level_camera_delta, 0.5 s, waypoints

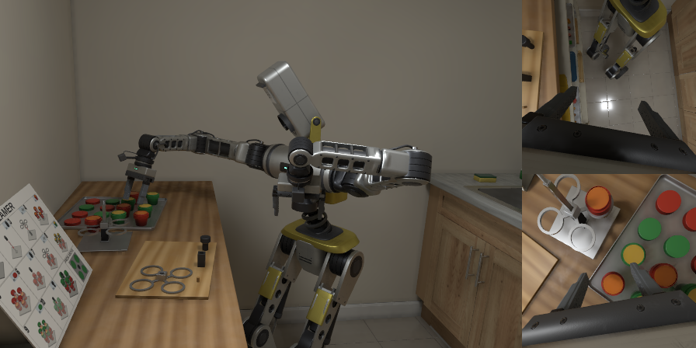R -441 497 1544, -23 93 -29, -77 1 64, 74. L 120 402 1185, 6 91 42, 99 0 -14, 110. Base. Camera 607, 1 24 97, 100 -4 0

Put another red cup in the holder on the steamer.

R520523523504513498500 L499500500500500500500 B500500499
